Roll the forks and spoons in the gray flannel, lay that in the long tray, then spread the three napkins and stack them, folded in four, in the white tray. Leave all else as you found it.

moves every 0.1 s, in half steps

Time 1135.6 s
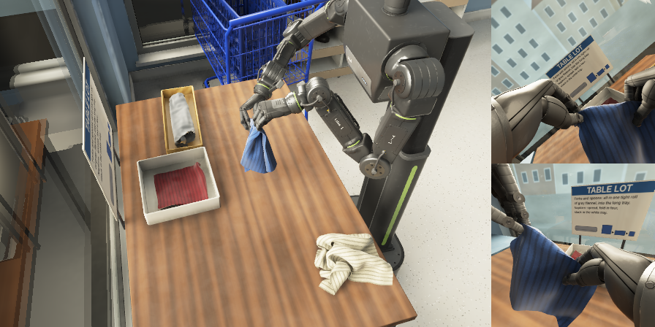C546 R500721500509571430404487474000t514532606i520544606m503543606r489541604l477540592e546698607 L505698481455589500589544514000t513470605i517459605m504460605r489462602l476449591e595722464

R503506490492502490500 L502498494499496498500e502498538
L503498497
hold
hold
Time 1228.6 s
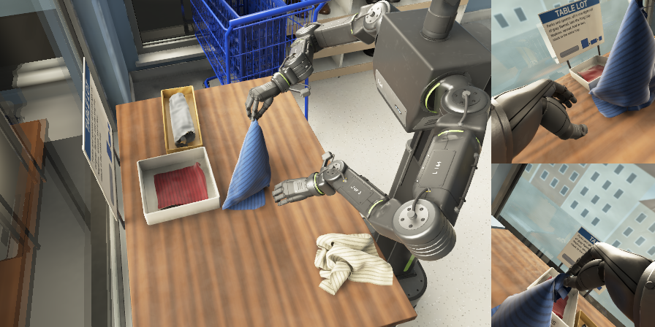C546 R501694485460587470422451461000t512530606i516542605m502540606r489539602l477540591e554686579 L525729439482591537598514512042t513488604i518433605m503433605r489433602l476432592e584662362

R490432497493504511500 L500474492509502505500
R490430497494506513500e476484489 L502474492511504505500
R491430495494506513500 L500474492511504505500
R491430495494506513500 L500476492509504505500
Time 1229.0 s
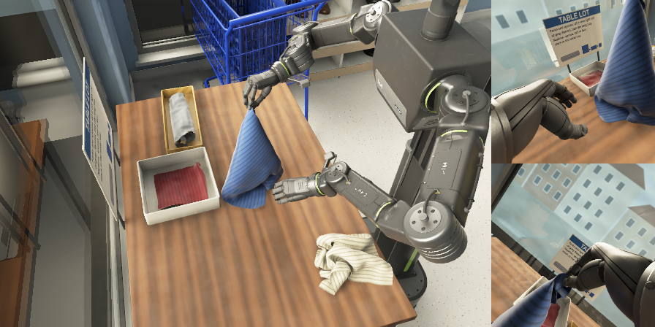C546 R499684485455583468424445465000t512530606i516542605m502540606r489539602l477540591e550684578 L525725438481589542598516512042t513488604i518433605m503433605r489433602l476432592e588660360

R492436498495504511500 L500478492510502503500
R492444498495504509500 L502480494508502502500
R496456499496504507500 L502484494506502502500
R496468499 L502488499503502503500
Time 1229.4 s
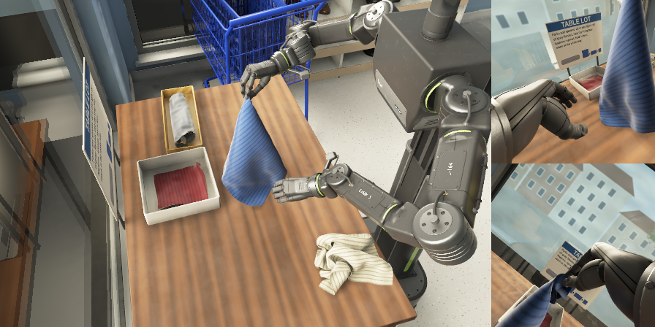C546 R497673484449579467427440469000t512530606i516542605m502540606r489539602l477540591e547682575 L524721436480586547598517511042t513488604i518433605m503433605r489433602l476432592e591659358

L502494499
L502496501502500501500
hold
hold
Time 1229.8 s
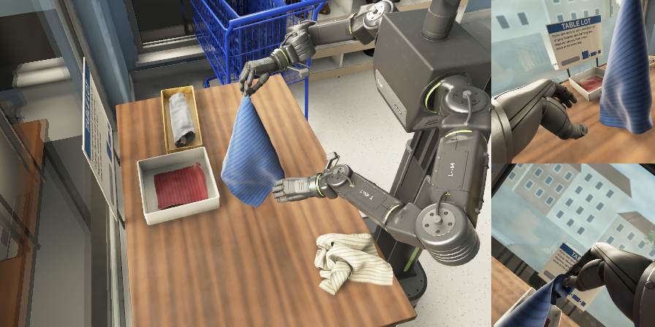C546 R496671484448579467427439470000t512530606i516542605m502540606r489539602l477540591e546681574 L524721436480585548598517511042t513488604i518433605m503433605r489433602l476432592e592659358

hold
L502500501
hold
R503498503
